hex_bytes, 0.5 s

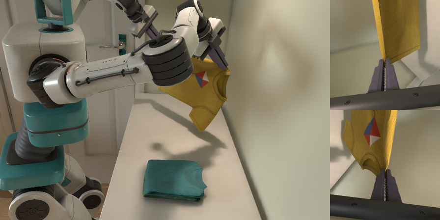R 217 282 921, 55 71 44, 56 -70 44, 4. L -4 282 1197, 55 71 44, -55 70 -45, 4. Base. Camera 630, 2 45 89, 100 -5 0

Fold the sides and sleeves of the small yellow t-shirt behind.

7277DA7D27C87148D7FFF8F56F490E82F8D58E7F3C800800800
